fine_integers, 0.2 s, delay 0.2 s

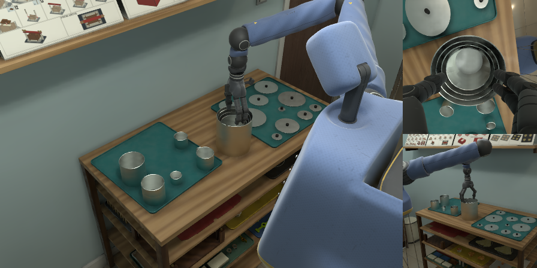R 638 -409 1036, 0 0 -100, -86 50 0, 94, tips 0 -59 177, 15 57 178, -15 58 178. Base. Camera -160 812 2081, 49 -61 -63, -78 -62 -1
63824,-40909,103570,-15624,27184,17,9395,0,-5859,17676,1517,5725,17843,-1517,5846,17795,0,0,0

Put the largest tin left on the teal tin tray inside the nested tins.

64072,-40536,104207,-15631,27196,19,8921,0,-5558,17677,1517,5325,17843,-1517,5291,17786,-3,19,1
